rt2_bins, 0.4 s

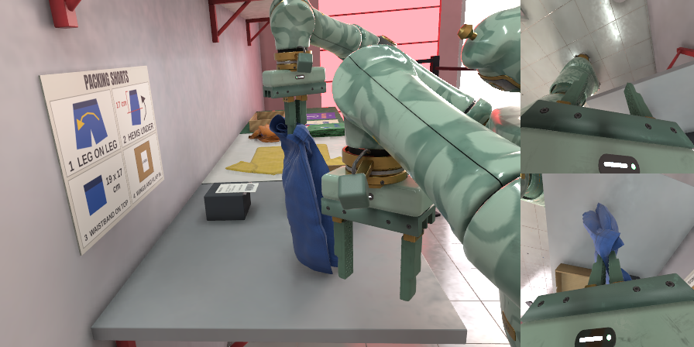R 545 -71 284, 0 1 -100, 83 56 1, 7. L 418 266 182, 0 1 -100, 87 -50 -1, 66. Base. Camera 447 677 435, 22 -93 -29, -98 -21 -7

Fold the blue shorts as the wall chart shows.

0 143 129 128 128 128 82 243 128 128 128 128 128 128 103 128 128 128
